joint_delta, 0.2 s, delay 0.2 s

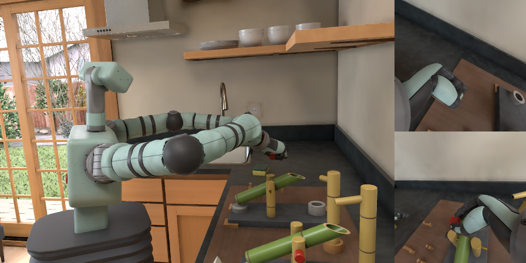R joints 86 85 -71 108 -114 47 -88, 580 -234 235, 27 74 -61, 87 -46 -18, 15, tips 13 24 104, 17 51 105, 4 53 105. L joints 97 31 -89 45 -64 42 -133, 704 -4 158, -7 -85 -53, -92 -15 36, 0, tips 18 -37 67, 15 -39 104, 5 -37 63. Torso joints 267. Base. Camera 31 -1230 538, 28 94 -18, 95 -29 -6

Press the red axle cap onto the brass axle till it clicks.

R503494499497495504502485t501509498i500495498m500496499 L497499504493503504490500t500500500i499499500m500500500 B446432500
